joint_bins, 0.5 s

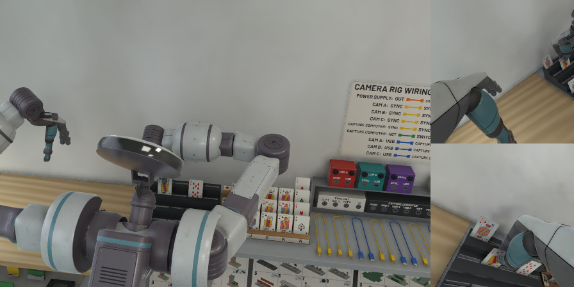R joints 140 21 -91 114 -110 99 -82, 662 82 135, -5 -7 -100, 99 -16 -3, 0, tips 21 48 153, 25 67 155, 9 54 92. L joints 123 96 -44 128 96 -92 34, 490 450 305, 0 0 -100, -100 0 0, 119, tips 21 14 152, 30 -130 154, 6 -130 154. Torso joints 279. Camera -953 -417 1117, 88 16 -44, 20 -98 4

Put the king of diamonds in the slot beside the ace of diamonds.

133 128 133 122 134 130 121 0 129 130 127 129 126 127 128 128 124 128 128 128 128 128 128 128 255 128 128 128 128 128 128 128 128 128 128
